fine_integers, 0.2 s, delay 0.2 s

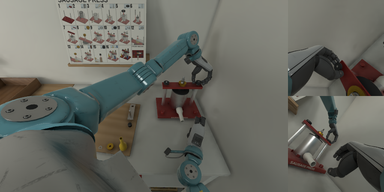R 497 130 84, 77 34 -54, 55 6 83, 40, tips 15 19 124, 21 74 125, 4 74 125. L 662 235 198, 0 1 -100, -66 75 1, 31, tips 15 -24 124, 24 -70 125, 6 -69 125. Base. Head 47 42. Camera 110 62 553, 50 54 -67, 74 -68 0
49712,12952,8447,14847,19069,11666,3989,1537,1929,12398,2116,7445,12504,402,7390,12492,66185,23540,19806,11075,-29382,-126,3061,1504,-2432,12433,2376,-7043,12540,636,-6944,12471,0,0,0,8268,7392

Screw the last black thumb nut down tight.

49715,12933,8440,14849,19063,11666,4025,1547,1896,12402,2113,7449,12501,403,7407,12498,66161,23520,19711,18166,-25600,-134,3799,1524,-1998,12429,2378,-7352,12537,636,-7344,12472,9,0,-1,8258,7392
